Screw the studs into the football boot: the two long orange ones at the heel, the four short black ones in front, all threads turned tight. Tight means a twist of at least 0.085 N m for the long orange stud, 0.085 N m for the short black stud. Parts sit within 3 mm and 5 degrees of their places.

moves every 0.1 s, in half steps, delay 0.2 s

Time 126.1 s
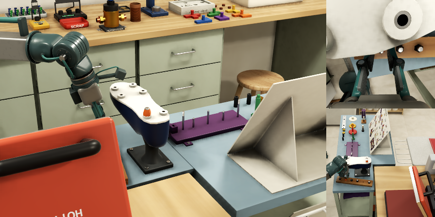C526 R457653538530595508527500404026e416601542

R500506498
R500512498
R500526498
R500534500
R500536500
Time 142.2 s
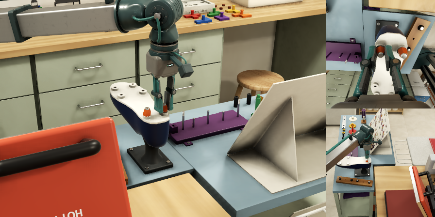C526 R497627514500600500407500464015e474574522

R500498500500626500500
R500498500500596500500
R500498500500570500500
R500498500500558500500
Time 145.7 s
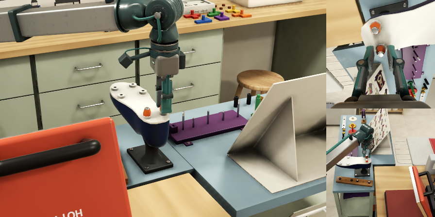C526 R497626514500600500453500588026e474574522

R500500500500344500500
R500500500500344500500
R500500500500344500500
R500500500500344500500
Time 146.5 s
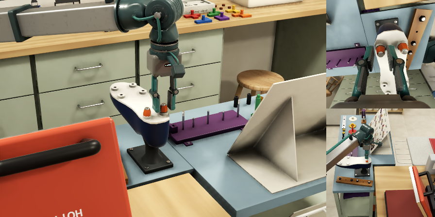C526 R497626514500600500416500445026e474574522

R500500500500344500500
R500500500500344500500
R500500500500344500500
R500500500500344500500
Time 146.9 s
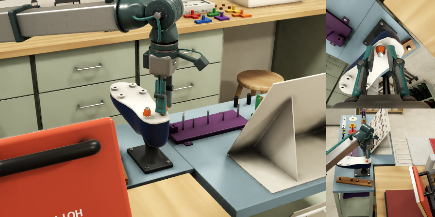C526 R497626514500600500484500401026e474574522

R500500500500344500500
R500500500500346500500
R500500500500346500500
R500500500500344498500
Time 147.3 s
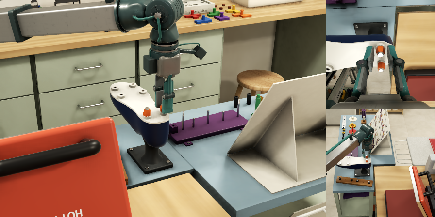C526 R497626514500600500563500422026e474574522

R500500500500344498500
R500500500500344498500
R500500500500370500500
R500500500500414500500
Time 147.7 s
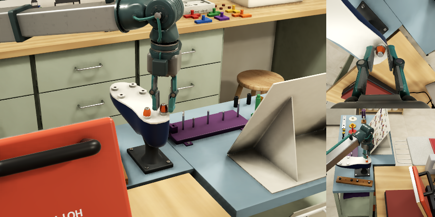C526 R497626514500600500600500493026e474574522

R500500500500456500500
hold
hold
hold
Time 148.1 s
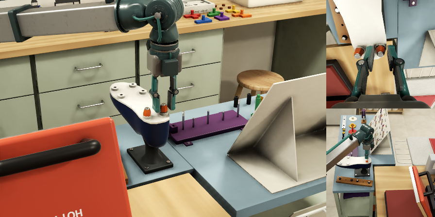C526 R497626514500600500592500540026e474574522

hold
R500500500500500500474
hold
hold
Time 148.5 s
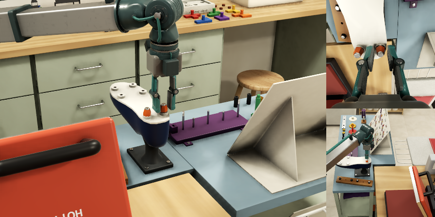C526 R497626514500600500591500541025e474574522

hold
hold
hold
R500500500500516500500
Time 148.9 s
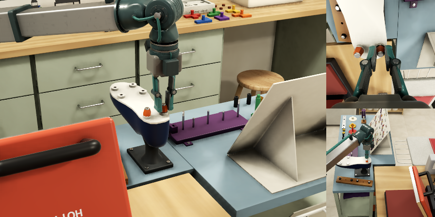C526 R497626514500600500591500541016e474574522

R500500500500542500500
R500502500500576500500
R500502500500610500500
R500502500500634502500
R500502500500648502500
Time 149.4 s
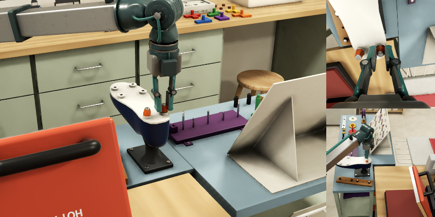C526 R497626514500600500598500518015e474574522

R500502500500654502500
R500502500500656500500
R500502500500656500500
R500502500500656500500
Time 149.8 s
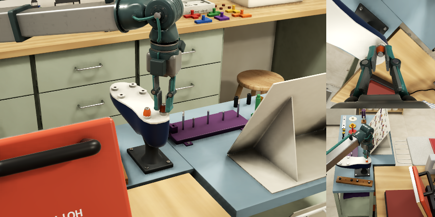C526 R497626514500600500583500444015e474574522

R500502500500638500500
R500502500500610500500
R500502500500580500500
R500502500500562500500
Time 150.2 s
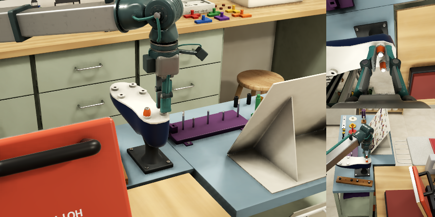C526 R497626514500600500518500402015e474574522

R500502500500554500500
R500502500500552500500
R500502500500568500500
R500502500500598500500
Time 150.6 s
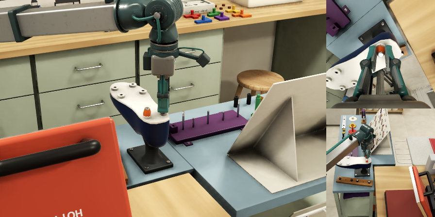C526 R497626514500600500483500402015e474574522

R500502500500626500500
R500502500500644500500
R500502500500652500500
R500502500500656500500
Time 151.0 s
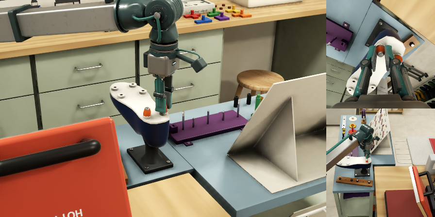C526 R497626514500600500436500423015e474574522

R500502500500656500500
R500502500500656500500
R500502500500656500500
R500502500500656500500
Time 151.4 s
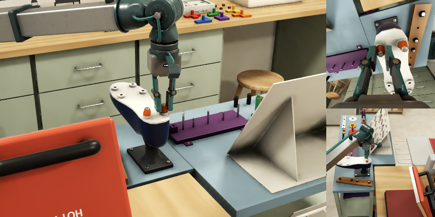C526 R497626514500600500400500494015e474574522

R500502500500656500500
R500502500500656500500
R500502500500656500500
R500502500500656500500
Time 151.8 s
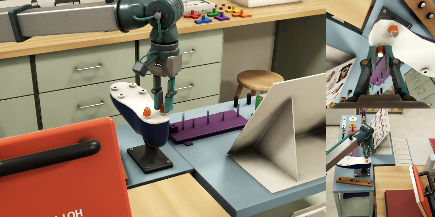C526 R497627514500600500429500570015e474574522

R500502500500630500500
R500502500500586500500
R500502500500544500500
hold
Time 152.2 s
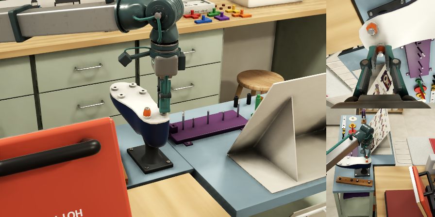C526 R497627514500600500498500600015e474574522

hold
hold
hold
R500502500500498500510
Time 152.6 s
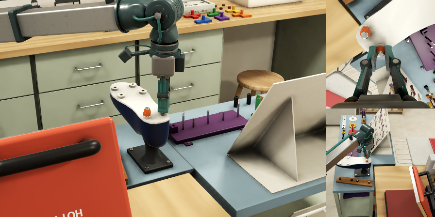C526 R497627514500600500511500599015e474574522

hold
hold
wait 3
R500500500
hold
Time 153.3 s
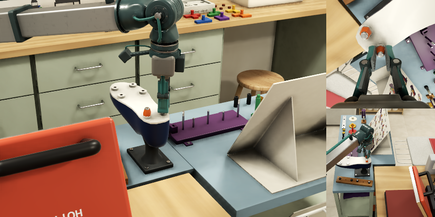C526 R497627514500600500511500599025e474574522

R500498500500486500500
R500500500500460500500
R500500500500424500500
R500500500500390500500
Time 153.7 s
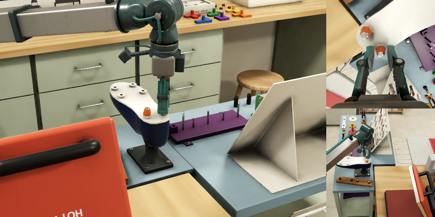C526 R497627514500600500505500600026e474574522

R500500500500366500500
R500500500500352500500
R500500500500346500500
R500500500500344500500
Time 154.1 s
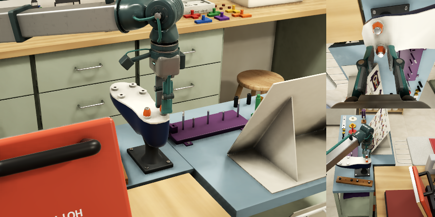C526 R497627514500600500444500583026e474574522

R500500500500344500500
R500500500500344500500
R500500500500344500500
R500500500500344500500
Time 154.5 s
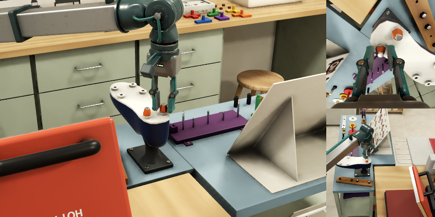C526 R497627514500600500401500515026e474574522

R500500500500344500500
R500500500500344500500
R500500500500346500500
R500500500500346500500
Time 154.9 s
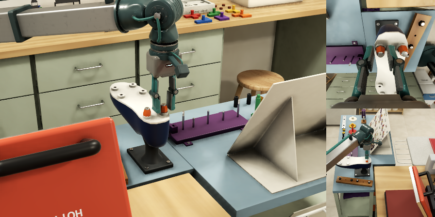C526 R497627514500600500423500437026e474574522

R500500500500344502500
R500500500500344502500
R500500500500344500500
R500500500500344500500
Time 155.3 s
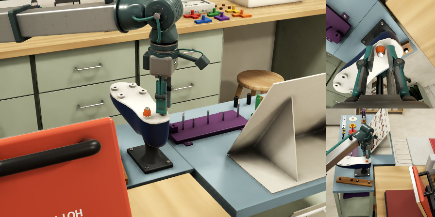C526 R497627514500600500494500400026e474574522

R500500500500344500500
R500500500500344500500
R500500500500344500500
R500500500500344500500
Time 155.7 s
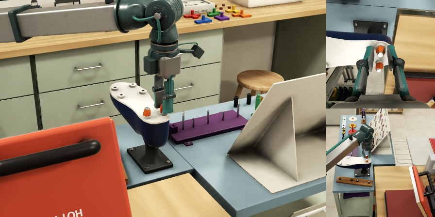C526 R497627514500600500570500429026e474574522

R500500500500344500500
R500500500500344500500
R500500500500370500500
R500500500500414500500
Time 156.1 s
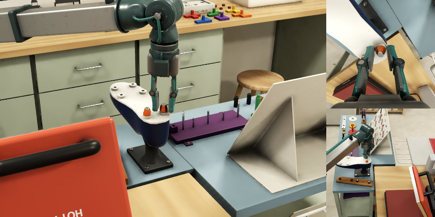C526 R497627514500600500600500504026e474574522

hold
R500500500500484500500
hold
hold
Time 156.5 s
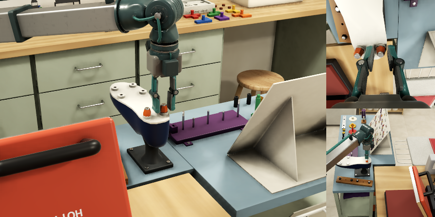C526 R497627514500600500592500540026e474574522

hold
R500500500500500500474
hold
hold
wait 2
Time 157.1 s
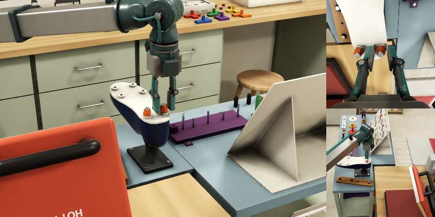C526 R497627514500600500591500541019e474574522

hold
R500500500500514500500
R500500500500540500500
R500500500500576500500
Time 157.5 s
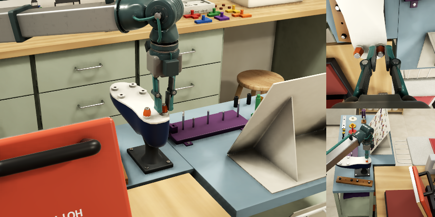C526 R497627514500600500591500541015e474574522

R500500500500610500500
R500500500500636500500
R500500500500648500500
R500500500500654500500
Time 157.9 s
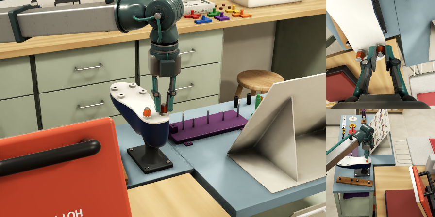C526 R497627514500600500600500502015e474574522

R500500500500654500500
R500500500500656500500
R500500500500656500500
R500500500500656500500
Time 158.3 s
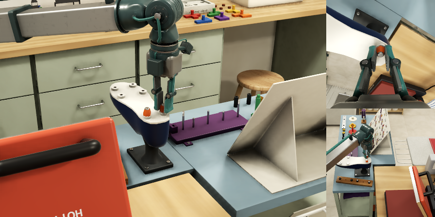C526 R497627514500600500570500429015e474574522

R500500500500656500500
R500500500500656500500
R500500500500656500500
R500500500500656500500
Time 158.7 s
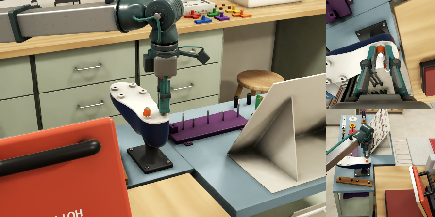C526 R497627514500600500494500400015e474574522

R500500500500656500500
R500500500500656500500
R500500500500656500500
R500500500500656500500
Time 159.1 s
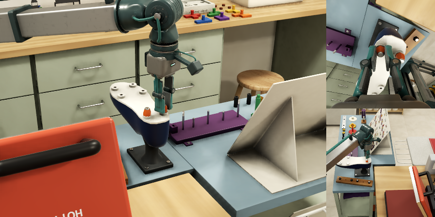C526 R497627514500600500422500437015e474574522

R500500500500656500500
R500500500500656500500
R500500500500656500500
R500500500500656500500
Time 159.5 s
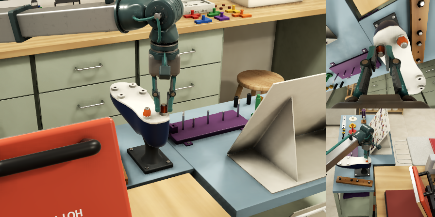C526 R497627514500600500401500515015e474574522

R500500500500656500500
R500500500500656500500
R500500500500656500500
R500500500500630500500
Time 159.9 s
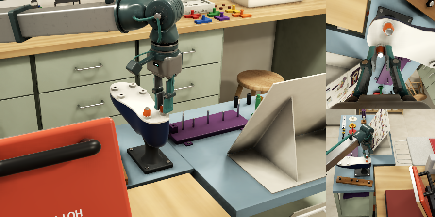C526 R497627514500600500445500583015e474574522

R500500500500586500500
hold
R500500500500516500500
hold
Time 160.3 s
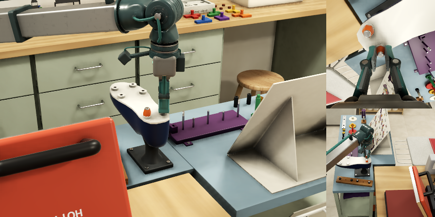C526 R497627514500600500507500600015e474574522

hold
hold
R500500500500500500510
hold
hold
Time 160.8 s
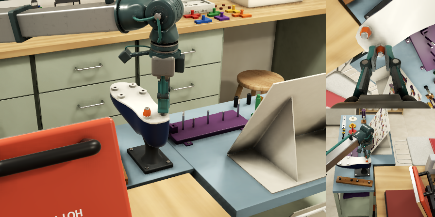C526 R497627514500600500511500599015e474574522

hold
hold
hold
R500500500500486500500
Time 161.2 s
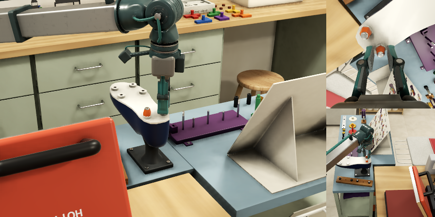C526 R497627514500600500511500599026e474574522

R500500500500460500500
R500500500500424500500
R500500500500390500500
R500500500500366500500
R500500500500352500500
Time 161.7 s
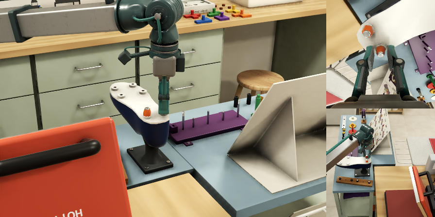C526 R497627514500600500487500599026e474574522

R500500500500346500500
R500500500500344500500
R500500500500344500500
R500500500500344500500
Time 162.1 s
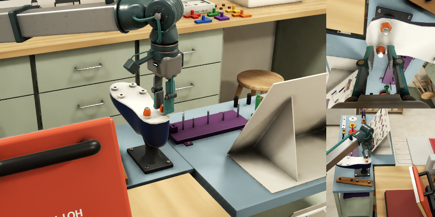C526 R497627514500600500422500562026e474574522

R500500500500344500500
R500500500500344500500
R500500500500344500500
R500500500500344500500
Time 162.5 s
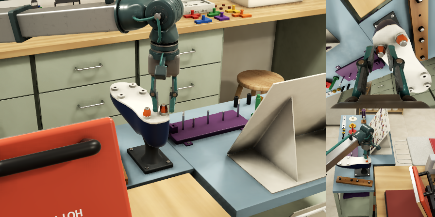C526 R497627514500600500401500484026e474574522

R500500500500346500500
R500500500500346500500
R500500500500344500500
R500500500500344500500
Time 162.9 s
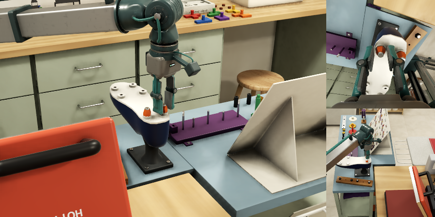C526 R497627514500600500445500416026e474574522

R500500500500344500500
R500500500500344500500
R500500500500344500500
R500500500500344500500
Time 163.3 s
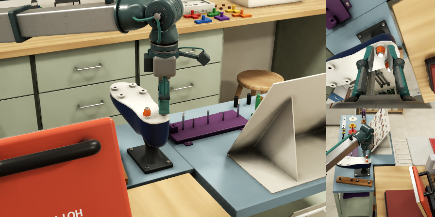C526 R497627514500600500525500403026e474574522

R500500500500344500500
R500500500500344500500
R500500500500344500500
R500500500500344500500
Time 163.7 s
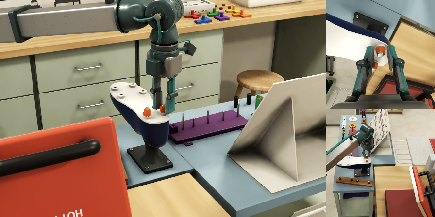C526 R497627514500600500589500454026e474574522

R500500500500370500500
R500500500500414498500
hold
hold
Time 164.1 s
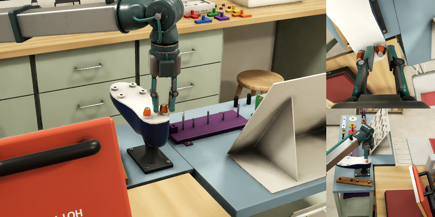C526 R497627514500600500596500529026e474574522

hold
hold
hold
R500500500500500500474
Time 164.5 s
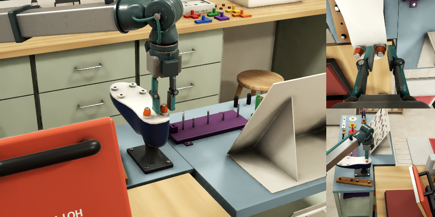C526 R497627514500600500592499540026e474574522

hold
hold
hold
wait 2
R500500500500514500500
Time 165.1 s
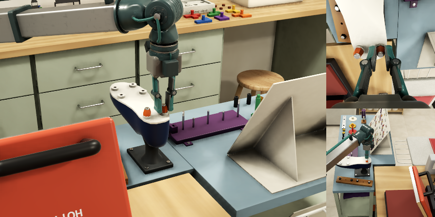C526 R497627514500600500592500540016e474574522

R500500500500540502500
R500502500500574502500
R500502500500606502500
R500502500500630500500
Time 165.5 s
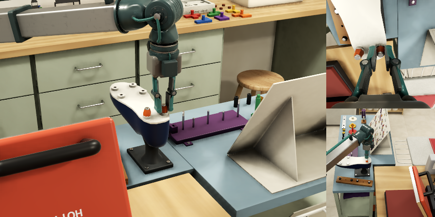C526 R497627514500600500597500525015e474574522

R500502500500642500500
R500502500500646500500
R500502500500648502500
R500502500500648502500
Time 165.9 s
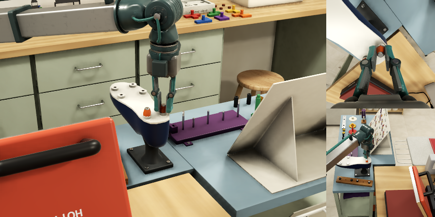C526 R497627514500600500590500456015e474574522

R500502500500650500500
R500502500500650500500
R500502500500650500500
R500502500500648500500
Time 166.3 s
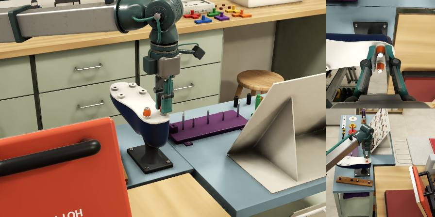C526 R497627514500600500531500405015e474574522

R500502500500648500500
R500502500500648500500
R500502500500650500500
R500502500500650500500
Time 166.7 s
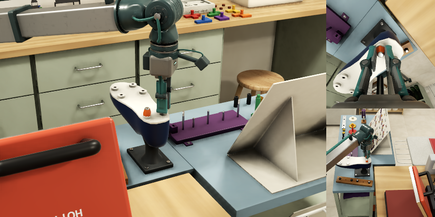C526 R497627514500600500454500411015e474574522

R500502500500650500500
R500502500500648500500
R500502500500648500500
R500502500500640500500
